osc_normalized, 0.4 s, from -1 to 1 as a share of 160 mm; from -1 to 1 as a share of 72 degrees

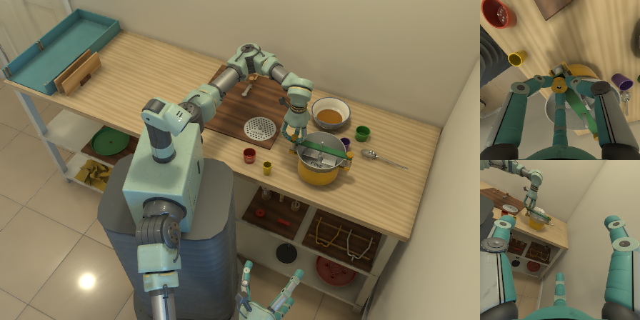R 380 -344 396, 37 92 -10, 93 -37 -4, 142, tips 0 -82 147, 71 41 147, -71 41 147. L 410 342 156, 0 1 -100, 32 95 1, 20, tips 0 17 147, 15 -11 147, -16 -8 146. Base. Camera 358 -790 1421, -9 62 -78, 99 12 -2

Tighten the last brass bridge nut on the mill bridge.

[0.000, 0.000, 0.000, 0.000, 0.000, 0.000, -1.00, 0.000, 0.000, 0.000, 0.000, 0.000, 0.000, 0.000, 0.000, 0.000, 0.001, 0.001, -0.001, -0.001, 0.001, -0.634, 0.93, 0.000, -0.022, -0.010, -0.024, 0.018, -0.019, 0.027, 0.010, -0.018, 0.000, 0.000, 0.000]
